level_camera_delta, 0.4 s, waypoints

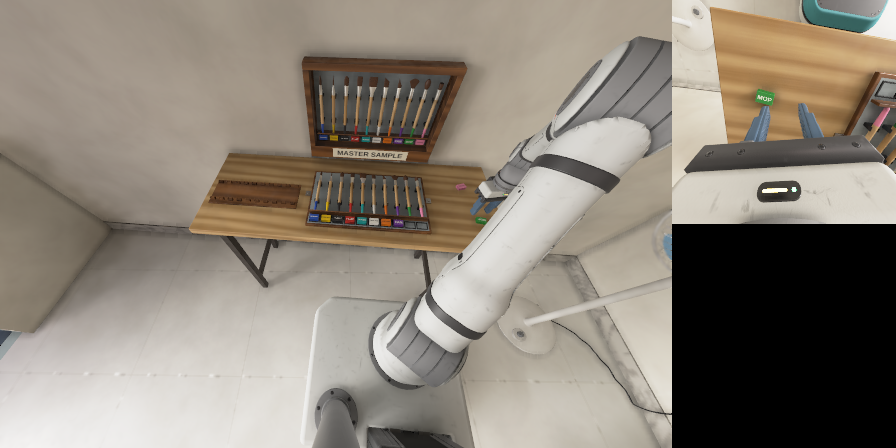R 485 596 455, -1 100 0, -99 -1 -14, 41. Base. Camera 655, 0 83 56, 100 0 0

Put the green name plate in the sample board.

R533525501500542500500 B500500500
